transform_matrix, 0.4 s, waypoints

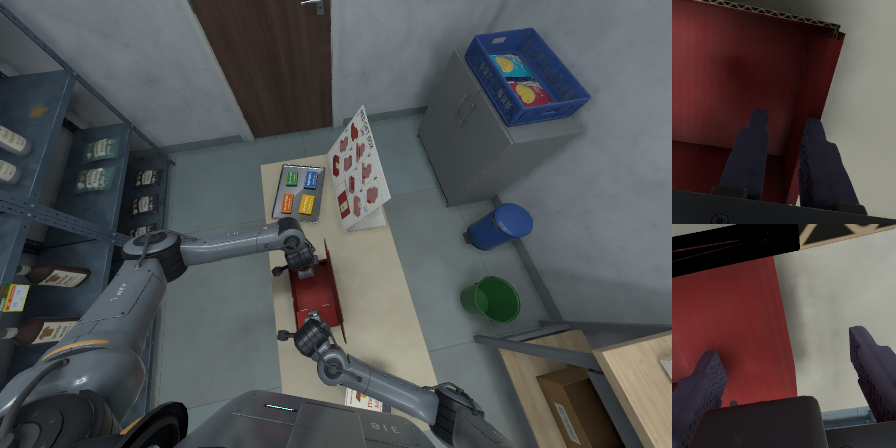R 146 61 93, 0 0 -100, -93 -36 0, 94. L 347 134 82, 1 0 -100, 94 35 1, 26. Base. Head 9 69. Camera 215 9 917, 36 5 -93, 15 -99 0
right matrix: 0.356 -0.935 -0.005 0.146 -0.935 -0.356 0.001 0.061 -0.002 0.004 -1.000 0.093; gripper: 0.094
left matrix: -0.353 0.936 0.007 0.347 0.936 0.353 0.002 0.134 -0.001 0.007 -1.000 0.082; gripper: 0.026
base: 0.000 0.000 0.000
head: 0.150 1.200

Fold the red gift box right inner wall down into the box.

right matrix: 0.356 -0.935 0.001 0.150 -0.935 -0.356 0.002 0.062 -0.002 -0.001 -1.000 0.038
left matrix: -0.354 0.935 -0.002 0.346 0.935 0.354 -0.003 0.134 -0.002 -0.003 -1.000 0.076
head: 0.149 1.200
